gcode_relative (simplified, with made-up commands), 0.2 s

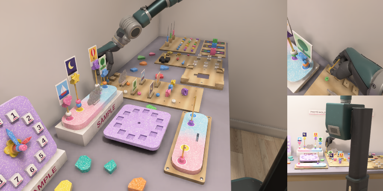R 662 -394 909, 14 22 -96, 94 -34 6, 10, tips 15 29 124, 15 65 125, 7 44 74, -10 40 66, -21 39 60. Base. Camera 669 381 1255, -20 -83 -52, -97 23 1

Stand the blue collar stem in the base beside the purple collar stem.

G91 G1 X-2.0 Y-3.0 Z5.2 A-1.2 B0.3 C-0.8 S10.0
